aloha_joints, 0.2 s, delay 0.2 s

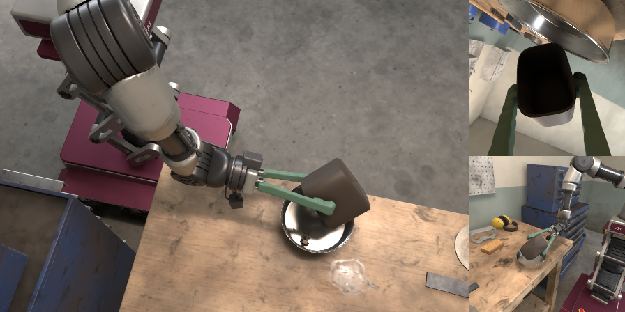R joints 59 68 13 108 126 72 136, 599 -337 110, 99 1 -11, -8 76 -65, 80. Torso joints 321. Camera 484 -634 932, -8 38 -92, 98 21 0
[1.022, 1.192, 0.222, 1.876, 2.198, 1.258, 2.374, 0.83, 0.321]

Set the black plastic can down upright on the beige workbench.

[0.895, 1.033, 0.139, 1.910, 2.237, 1.009, 2.337, 0.74, 0.321]
